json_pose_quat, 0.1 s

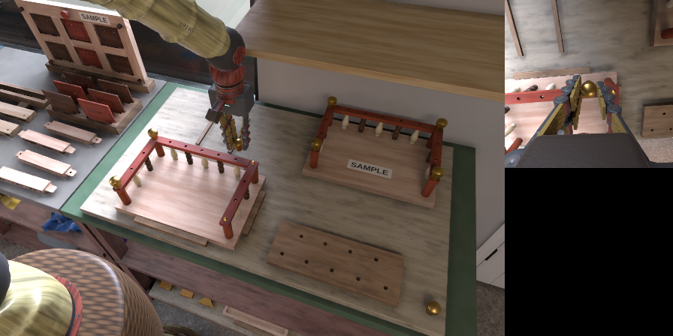R 525 -303 963, 5 -1 -100, -30 -95 0, 24. Camera -93 -439 1623, 62 11 -77, 11 -99 -5
{"arm": {"position": [0.525, -0.303, 0.963], "rotation": [0.004, 0.988, -0.151, 0.025], "gripper": 0.024}}

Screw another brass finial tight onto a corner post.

{"arm": {"position": [0.509, -0.325, 0.970], "rotation": [0.003, 0.997, -0.071, 0.012], "gripper": 0.014}}
